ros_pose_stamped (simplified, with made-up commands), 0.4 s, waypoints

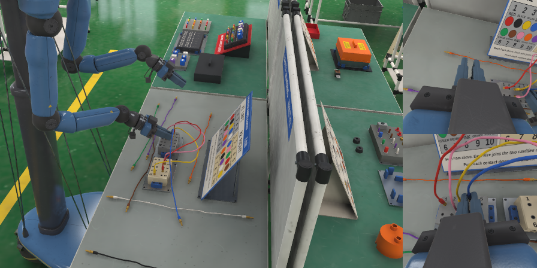R 462 2 90, 87 15 -47, 17 -99 0, 8. L 481 249 218, 82 0 -58, 0 -100 0, 12. Base. Camera 715 -1574 1189, -6 83 -56, 99 11 6
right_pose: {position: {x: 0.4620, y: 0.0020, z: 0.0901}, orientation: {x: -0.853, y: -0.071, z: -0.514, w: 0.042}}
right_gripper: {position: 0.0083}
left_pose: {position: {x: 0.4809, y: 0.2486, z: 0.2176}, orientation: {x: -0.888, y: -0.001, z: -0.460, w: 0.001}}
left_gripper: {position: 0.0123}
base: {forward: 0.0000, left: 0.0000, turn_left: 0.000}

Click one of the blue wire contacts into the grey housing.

right_pose: {position: {x: 0.4610, y: 0.0021, z: 0.0781}, orientation: {x: -0.853, y: -0.075, z: -0.514, w: 0.045}}
right_gripper: {position: 0.0004}
left_pose: {position: {x: 0.4812, y: 0.2486, z: 0.2175}, orientation: {x: -0.888, y: -0.001, z: -0.460, w: 0.001}}
base: {forward: 0.0002, left: 0.0000, turn_left: 0.000}
